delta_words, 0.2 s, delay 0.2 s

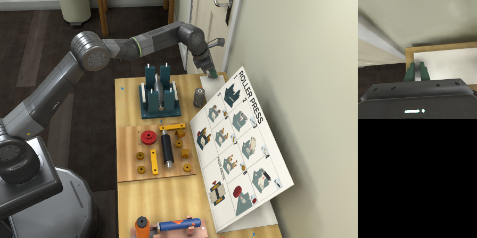R 193 911 993, 49 87 7, 14 0 -99, 13. Base. Camera 937, 4 77 63, 100 -5 0

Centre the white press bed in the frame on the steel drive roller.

R up 14 away 1 close 13 B500500500
